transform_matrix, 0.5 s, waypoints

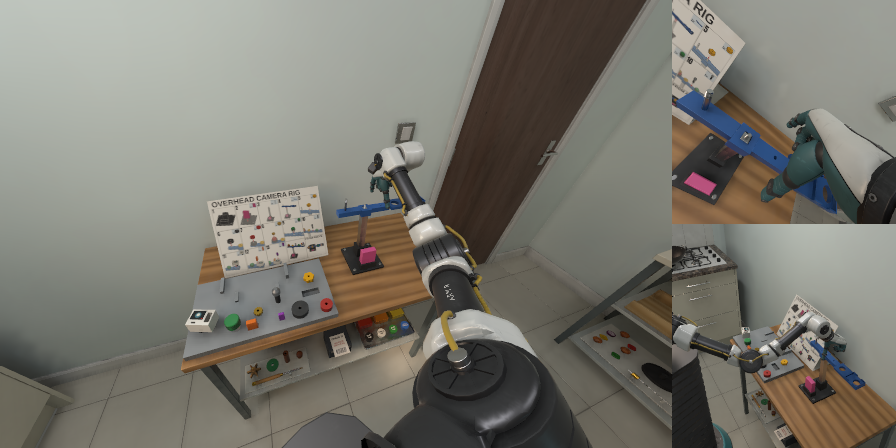R 504 -663 285, -1 -5 -100, 93 -36 1, 72, tips 15 -12 123, 16 106 123, 6 44 75, -10 40 67, -21 39 60. Base. Head -41 36. Camera 73 -64 710, 59 -53 -61, -66 -75 2
matrix: 0.357 0.934 -0.011 0.504 0.933 -0.357 -0.053 -0.663 -0.054 0.008 -0.999 0.285; gripper: 0.072; thumb: 0.015 -0.012 0.123; index: 0.016 0.106 0.123; middle: 0.006 0.044 0.075; ring: -0.010 0.040 0.067; little: -0.021 0.039 0.060
base: 0.000 0.000 0.000
head: -0.717 0.629

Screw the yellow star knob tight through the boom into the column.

matrix: 0.363 0.928 0.084 0.515 0.929 -0.353 -0.115 -0.643 -0.077 0.119 -0.990 0.302; gripper: 0.039; thumb: 0.015 0.011 0.124; index: 0.015 0.081 0.126; ring: -0.010 0.041 0.066; little: -0.022 0.038 0.060
head: -0.715 0.629
